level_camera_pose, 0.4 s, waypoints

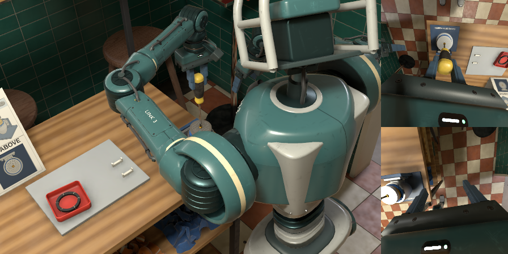R 131 982 1240, -20 96 19, 70 1 72, 86. L -21 865 1097, 2 100 -2, -86 0 -50, 29. Base. Camera 1172, -3 69 72, 100 5 0
R533746560480596519570501572086 L495716524502600498414500450029 B500500500

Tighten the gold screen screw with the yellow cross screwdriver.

L495717524499600497406501535000
